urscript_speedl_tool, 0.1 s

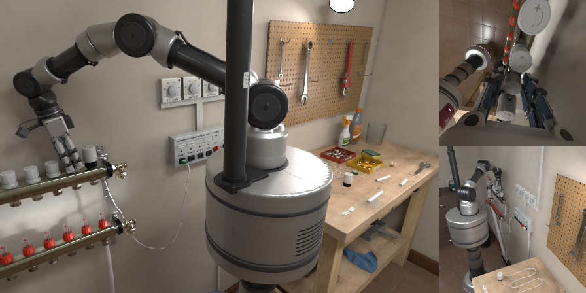R -461 372 816, 16 98 13, -62 0 79, 44. Camera 689, 1 36 93, 100 -2 0

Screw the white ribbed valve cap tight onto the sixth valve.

speedl(in_tool([-0.004, 0.000, 0.000, -0.01, 0.63, -0.09]), a=5)
rq_move(162)
